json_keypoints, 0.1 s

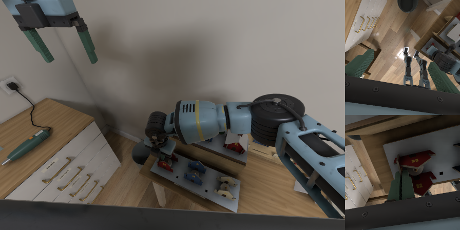R 406 64 865, 0 -1 -100, -38 -92 1, 2. L 471 287 1261, 0 0 -100, 0 -100 0, 110. Base. Camera 129 4 1415, 69 3 -72, 5 -100 0
{"right": {"points": [405.5, 65.0, 985.1, 409.9, 74.4, 865.1, 401.5, 54.1, 865.2]}, "left": {"points": [470.4, 286.8, 1380.8, 471.0, 221.6, 1260.9, 470.9, 351.6, 1260.8]}, "base": [0.0, 0.0, 0.000]}

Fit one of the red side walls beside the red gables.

{"right": {"points": [405.5, 65.0, 979.3, 409.6, 73.6, 859.2, 401.9, 54.9, 859.3]}, "left": {"points": [470.3, 286.6, 1380.6, 470.9, 221.5, 1260.7, 470.8, 351.5, 1260.6]}, "base": [-0.1, 0.0, 0.000]}
